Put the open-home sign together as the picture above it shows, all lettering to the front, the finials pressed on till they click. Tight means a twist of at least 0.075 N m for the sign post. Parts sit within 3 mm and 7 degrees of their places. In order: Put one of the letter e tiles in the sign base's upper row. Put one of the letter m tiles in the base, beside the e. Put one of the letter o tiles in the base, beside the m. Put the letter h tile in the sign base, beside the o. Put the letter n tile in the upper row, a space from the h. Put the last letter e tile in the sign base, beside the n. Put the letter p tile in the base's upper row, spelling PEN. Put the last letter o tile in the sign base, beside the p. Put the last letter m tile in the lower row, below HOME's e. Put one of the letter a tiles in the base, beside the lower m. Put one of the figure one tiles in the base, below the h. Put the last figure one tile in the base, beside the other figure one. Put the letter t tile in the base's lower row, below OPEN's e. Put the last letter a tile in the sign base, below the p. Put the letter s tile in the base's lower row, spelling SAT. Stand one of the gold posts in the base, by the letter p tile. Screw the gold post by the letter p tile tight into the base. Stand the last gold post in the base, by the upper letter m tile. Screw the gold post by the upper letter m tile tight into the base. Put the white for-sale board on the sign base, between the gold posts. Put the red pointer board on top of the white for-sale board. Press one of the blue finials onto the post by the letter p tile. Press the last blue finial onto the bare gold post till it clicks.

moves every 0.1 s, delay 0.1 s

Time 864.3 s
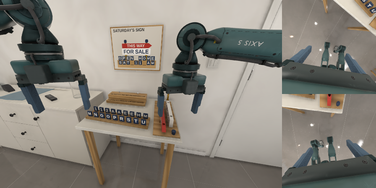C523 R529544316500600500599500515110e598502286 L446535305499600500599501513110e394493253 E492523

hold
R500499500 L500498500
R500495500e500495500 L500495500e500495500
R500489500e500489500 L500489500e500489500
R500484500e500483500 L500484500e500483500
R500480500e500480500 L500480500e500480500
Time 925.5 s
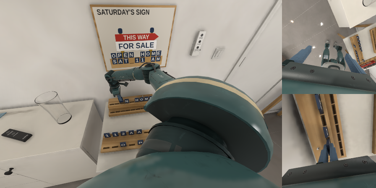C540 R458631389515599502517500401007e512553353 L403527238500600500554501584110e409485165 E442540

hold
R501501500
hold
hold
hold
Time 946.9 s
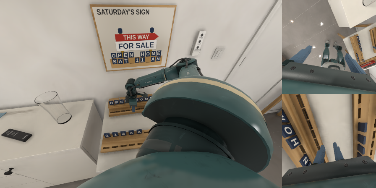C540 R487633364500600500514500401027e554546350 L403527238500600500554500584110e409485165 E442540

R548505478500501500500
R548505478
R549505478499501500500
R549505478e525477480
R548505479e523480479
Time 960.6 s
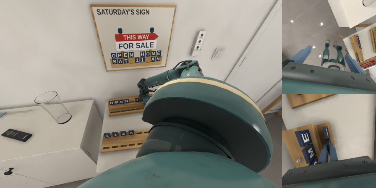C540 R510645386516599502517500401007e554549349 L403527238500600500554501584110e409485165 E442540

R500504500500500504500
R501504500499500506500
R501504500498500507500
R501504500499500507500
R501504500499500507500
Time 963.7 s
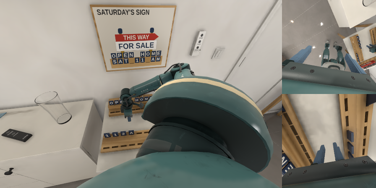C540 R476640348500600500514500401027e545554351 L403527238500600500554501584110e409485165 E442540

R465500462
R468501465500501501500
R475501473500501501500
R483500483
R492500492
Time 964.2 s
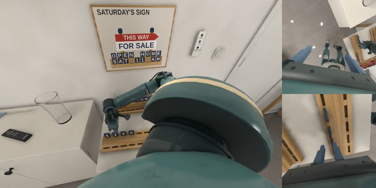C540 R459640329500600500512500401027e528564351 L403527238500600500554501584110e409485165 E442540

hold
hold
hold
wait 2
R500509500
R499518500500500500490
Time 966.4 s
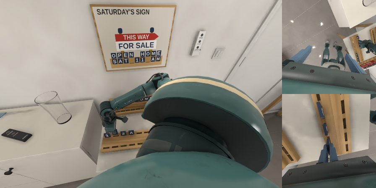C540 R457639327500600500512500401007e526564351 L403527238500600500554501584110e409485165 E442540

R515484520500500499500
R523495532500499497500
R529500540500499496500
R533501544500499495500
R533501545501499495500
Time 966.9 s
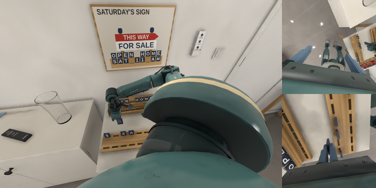C540 R466630341503600500513500401007e537556353 L403527238500600500554500584110e409485165 E442540

R533501544501498495500
R533501544501498495500
R532502545501499496500
R530504544501499496500
R521512538501499496500
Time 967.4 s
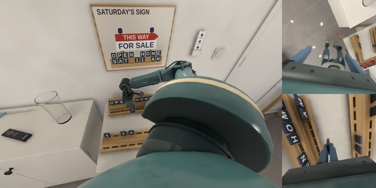C540 R484631366512599501516500401007e548550351 L403527238500600500554500584110e409485165 E442540

R511520533
R503522525e485507503
R499520517
R498513509
R499508502
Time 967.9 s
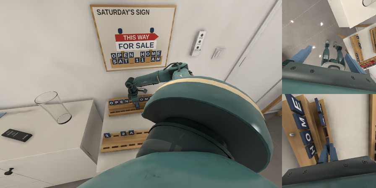C540 R490639381515599502516499401007e544553352 L403527238500600500554501584110e409485165 E442540

hold
hold
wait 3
R500501500
R501503500
R501504499500499500500
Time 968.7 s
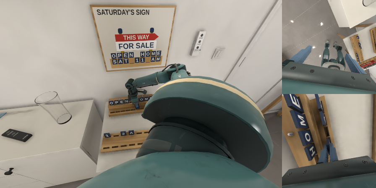C540 R490643383515599502516500401007e543554352 L403527238500600500554501584110e409485165 E442540

R500504499
R499504500
R499504500
R499504500500500501500
R500504500500500503500
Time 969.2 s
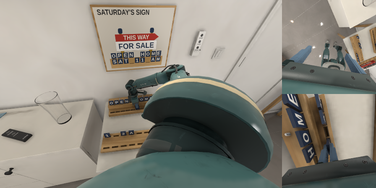C540 R490645382515599502517500401007e542555352 L403527238500600500554501584110e409485165 E442540

R501504500499500506500
R501504500499500507500
R501504500499500507500
R501504500499500507500
R501503500499500506500
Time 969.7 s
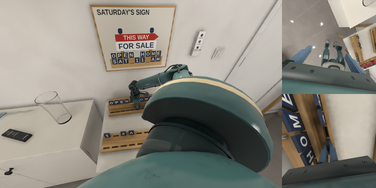C540 R491647383505600501517500401007e545554351 L403527238500600500554501584110e409485165 E442540

hold
hold
R500501500500500500520
hold
hold
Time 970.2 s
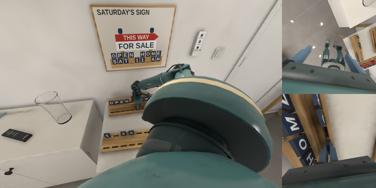C540 R491648383500600500517500401007e547553351 L403527238500600500554501584110e409485165 E442540

hold
R500499501
R500490500
R499480499
R494479492
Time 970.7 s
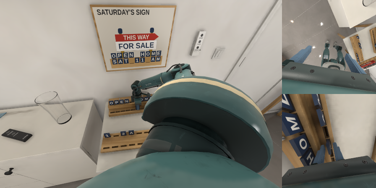C540 R491647383500600500517500401027e548553351 L403527238500600500554501584110e409485165 E442540

R485484482
R475491471500501500500
R468498462
R465501458499501500500
R465502457499502500500
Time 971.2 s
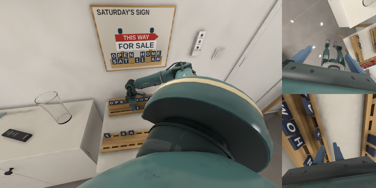C540 R481639370500600501516501401027e547552351 L403527238500600500554501584110e409485165 E442540

R465502458
R464501458500501500500
R464501458
R465501458500501500500e466513499
R466502458
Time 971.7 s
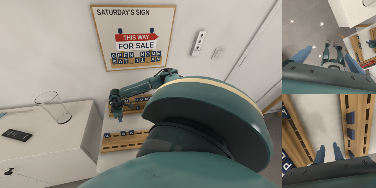C540 R461640346500600500514500401027e533560352 L403527238500600500554501584110e409485165 E442540

R465501458500501500500
R471501465
R479501474
R488501486
R495500495
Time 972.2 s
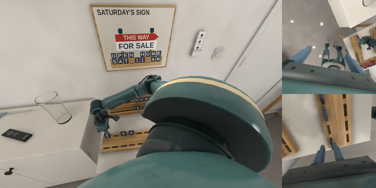C540 R446640328501600500512500401027e515567349 L403527238500600500554501584110e409485165 E442540

hold
hold
hold
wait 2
R501509500500501500500
R501518500500501500490
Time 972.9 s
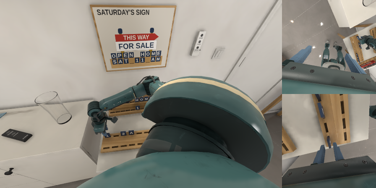C540 R443640325500600500513500401027e514568348 L403527238500600500554501584110e409485165 E442540

R500522499
R500520500
R500512500
hold
hold
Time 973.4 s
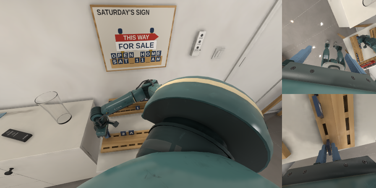C540 R444650325500600500512500401017e513572346 L403527238500600500554501584110e409485165 E442540

R500500500500500500483
hold
hold
hold
R500498500
R500489500
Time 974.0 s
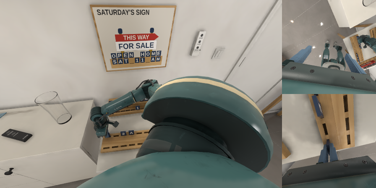C540 R444650325500600500512500401007e513572346 L403527238500600500554501584110e409485165 E442540

R500479501
R502470503
R505466506
R510476513
R517491521500500499500
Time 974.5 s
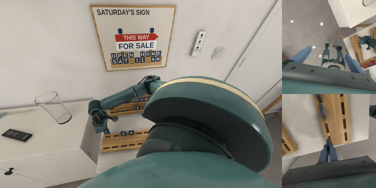C540 R445637326500600500512500401007e515566349 L403527238500600500554501584110e409485165 E442540

R524500530500499498500
R529504536500499496500
R531505539501499496500
R532505540501499496500
R532504539501498496500
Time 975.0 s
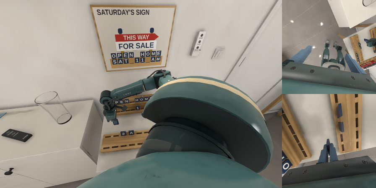C540 R458636343505600501513500401007e528561352 L403527238500600500554500584110e409485165 E442540

R532504539501498495500
R532505540501499495500
R530505540501499496500
R525505539501499497500
R519505538500499497500
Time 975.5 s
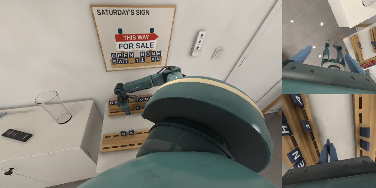C540 R475639366513599502516500401007e538557352 L403527238500600500554500584110e409485165 E442540

R509505532e494500501
R501504524e490500502
R499504513
R499504504501500500500
R500503500
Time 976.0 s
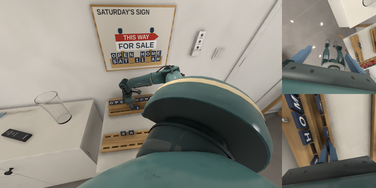C540 R480641381515599502517499401007e536556353 L403527238500600500554501584110e409485165 E442540

hold
hold
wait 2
R500501500
R500502500
R500503500
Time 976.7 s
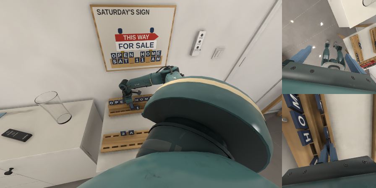C540 R480643381515599503517500401007e535557353 L403527238500600500554501584110e409485165 E442540

R500504500
R500504500
R499504499
R499504499500500501500
R500505500499500503500
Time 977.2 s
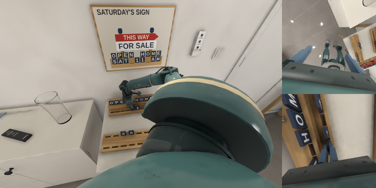C540 R480645381515599503517500401007e535558352 L403527238500600500554501584110e409485166 E442540

R500504501499500506500
R501504500499500507500
R501504500499499507500
R501504500499499507500
R501503500499500506500
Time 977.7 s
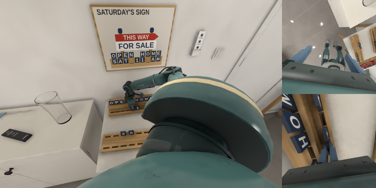C540 R481647381504600501517500401007e539557352 L403527238500600500554501584110e409485165 E442540

R500502500
hold
hold
R500500500500500500520
hold
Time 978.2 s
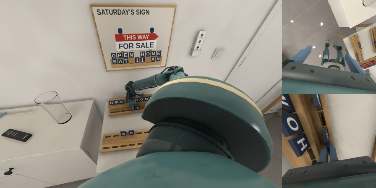C540 R481648381501600500517500401007e541557352 L403527238500600500554501584110e409485165 E442540

hold
hold
R500499500
R500491500
R501481499
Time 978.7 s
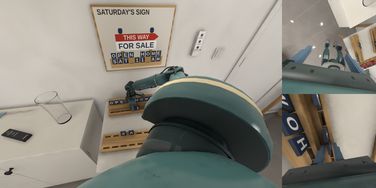C540 R481647381500600500517500401027e541557352 L403527238500600500554501584110e409485165 E442540

R507479493
R513483485499501500500
R523491474
R531498465
R535501461500501500500
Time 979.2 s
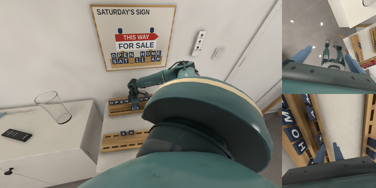C540 R487639374500600500516500401027e550550350 L403527238500600500554501584110e409485165 E442540

R535501460
R535501460
R535501461499501500500
R535501461
R535501460500501500500
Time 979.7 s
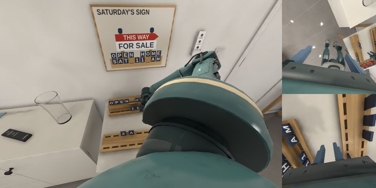C540 R506639352500600500515500401027e566538344 L403527238500600500554501584110e409485165 E442540

R535501460500501500500
R535501460499501500500
R535501461499501500500e512484488
R535501462
R529500468500501500500
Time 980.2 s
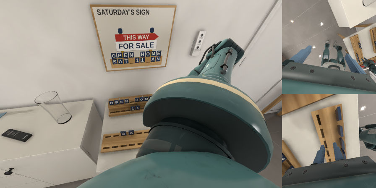C540 R526640330500600500513500401027e574526338 L403527238500600500554501584110e409485165 E442540

R521500476
R511500487
R504501495
hold
hold
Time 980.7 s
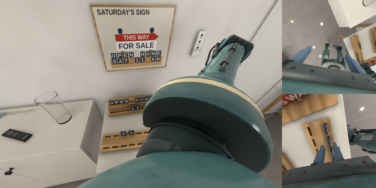C540 R536640319500600500512500401027e576523335 L403527238500600500554501584110e409485165 E442540

hold
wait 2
R500509500
R500519499500500500490
R500522500
R501520500
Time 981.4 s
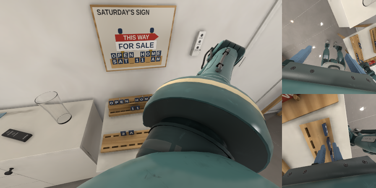C540 R536646319500600500512500401019e574527337 L403527238500600500554501584110e409485165 E442540

R500512500
R500504500
hold
R500500500500500500483
hold
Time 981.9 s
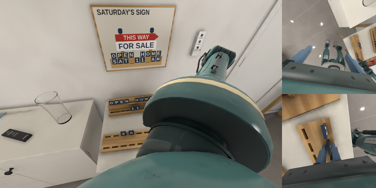C540 R536650319500600500512500401017e572532340 L403527238500600500554501584110e409485165 E442540

hold
hold
R500498500
R500489500
R499478500
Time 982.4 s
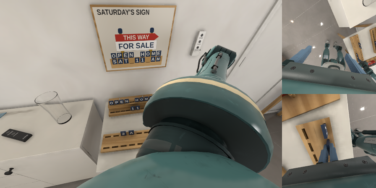C540 R536649319500600500512500401007e572532340 L403527238500600500554501584110e409485165 E442540

R495467503
R490463507
R478474514
R466487522
R459496528
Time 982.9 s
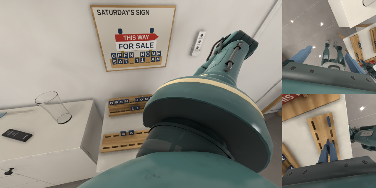C540 R529634324500600500512500401007e576520334 L403527238500600500554501584110e409485166 E442540

R457500529
R457501529
R457502529501500499500
R457503529501499497500
R457504529501499496500
